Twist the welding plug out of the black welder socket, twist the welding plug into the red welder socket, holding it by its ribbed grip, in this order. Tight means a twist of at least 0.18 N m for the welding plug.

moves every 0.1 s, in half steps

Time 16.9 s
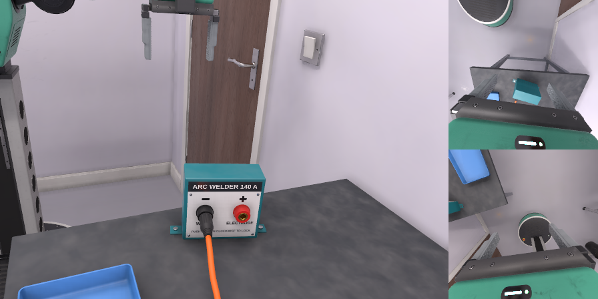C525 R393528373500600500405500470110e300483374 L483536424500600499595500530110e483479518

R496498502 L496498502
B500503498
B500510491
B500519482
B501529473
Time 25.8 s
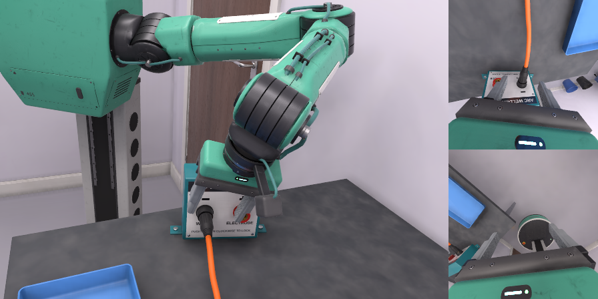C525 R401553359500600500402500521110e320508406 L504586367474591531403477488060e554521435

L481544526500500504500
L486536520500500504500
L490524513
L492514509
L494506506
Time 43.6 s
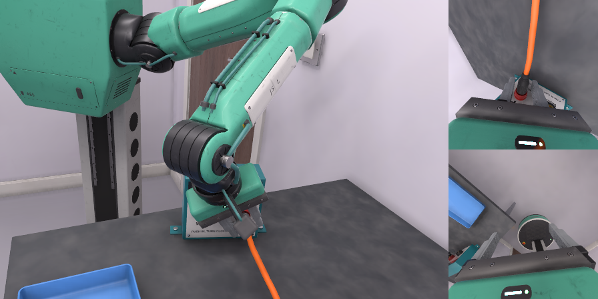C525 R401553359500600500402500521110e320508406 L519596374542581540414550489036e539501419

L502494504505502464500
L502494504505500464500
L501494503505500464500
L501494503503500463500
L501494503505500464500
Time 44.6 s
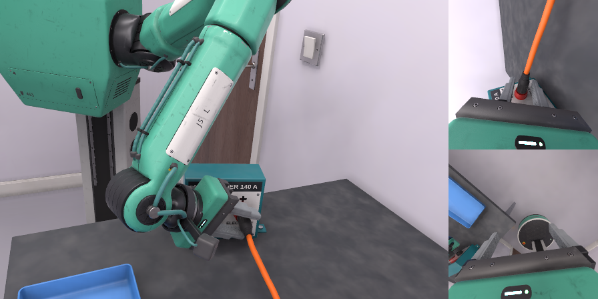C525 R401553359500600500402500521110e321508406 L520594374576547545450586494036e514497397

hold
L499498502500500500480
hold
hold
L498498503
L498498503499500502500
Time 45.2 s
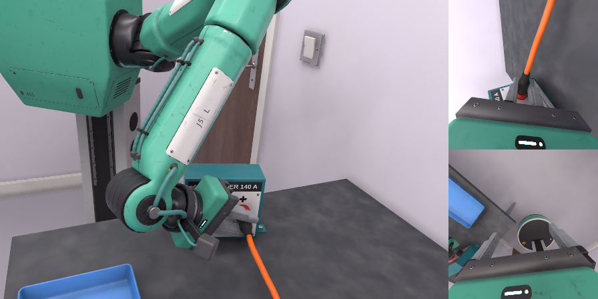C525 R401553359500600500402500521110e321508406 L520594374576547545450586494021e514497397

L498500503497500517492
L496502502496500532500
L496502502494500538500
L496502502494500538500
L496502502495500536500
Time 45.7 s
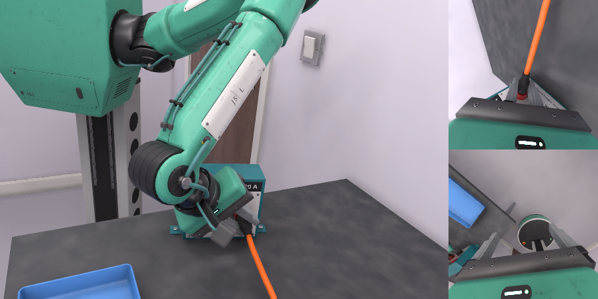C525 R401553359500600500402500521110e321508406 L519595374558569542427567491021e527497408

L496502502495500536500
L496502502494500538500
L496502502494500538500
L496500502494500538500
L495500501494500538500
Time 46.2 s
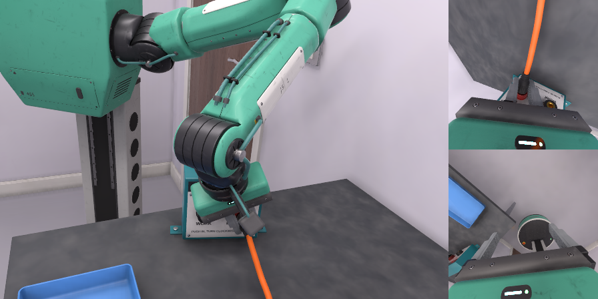C525 R401553359500600500402500521110e320509406 L518596374530588538408536488021e542503423

L495500501494500538500
L495500501495500536500
L496500502495500536500
L496498502494500538500
L495498501494500538500
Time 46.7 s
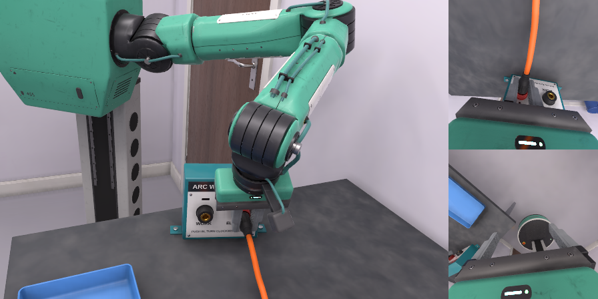C525 R401553359500600500402500521110e320509406 L517596374497594534401501487021e554518437

L495498501496500539500
L495496501496500539500
L495496501494500538500
L496496502496500532500
L497496501496500523500
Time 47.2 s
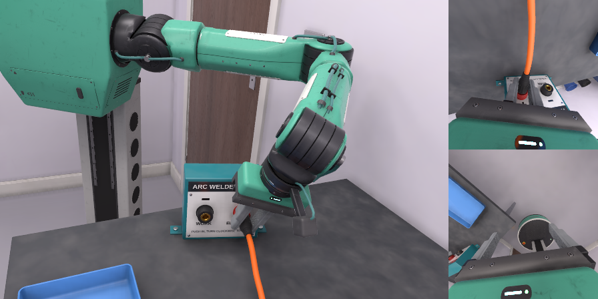C525 R401553359500600500402500521110e320509406 L517596374468590530405470488021e559536446

L498496499499500513500
L499496497
hold
hold
L499496497498500503519
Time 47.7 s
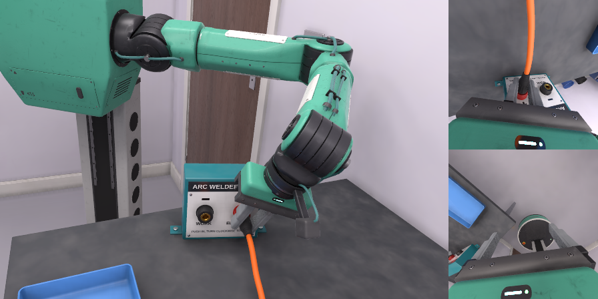C525 R401553359500600500402500521110e321509406 L516596373465589530406467488022e559537446

hold
hold
hold
L499494506500500500510
L503486502
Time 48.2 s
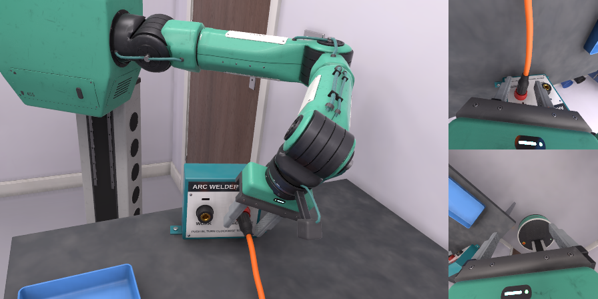C525 R401553359500600500402500521110e320509406 L517595373464588530407466488050e559537446

L509472496501500498517
L516454484501500494500
L519440471501500489522
L516432463503500483500
L513432461503500479523
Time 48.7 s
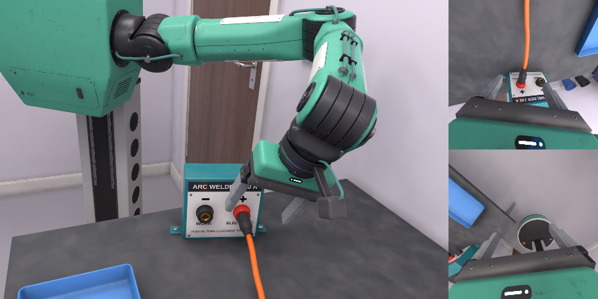C525 R401553359500600500402500521110e320509406 L521583366471590531404474487089e556521440

L506442465501500478500
L501458473501500482500
L499476486501500489500
hold
hold
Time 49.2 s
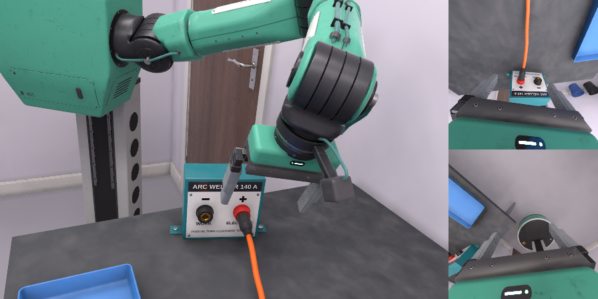C525 R401553359500600500402500521110e320508406 L522574360483593533402487487110e549508432

hold
hold
hold
hold
hold
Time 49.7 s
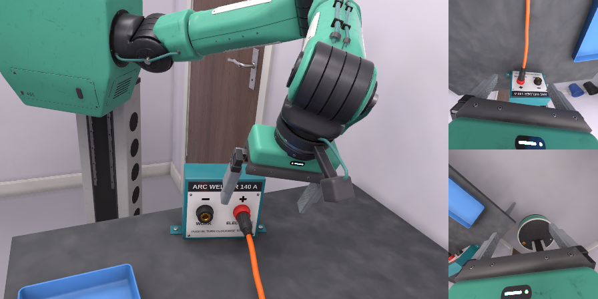C525 R401553359500600500402500521110e320508406 L522574360483593533402486487110e549508432

hold
hold
hold
hold
hold
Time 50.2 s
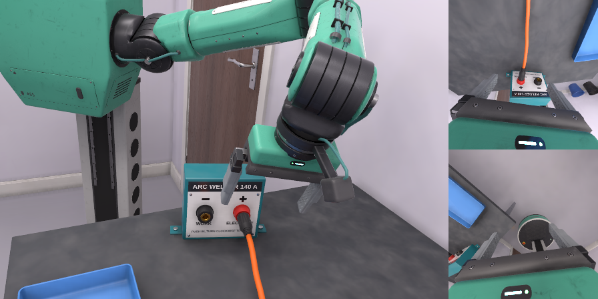C525 R401553359500600500402500521110e320508406 L522574360483593533402486487110e549509432

done
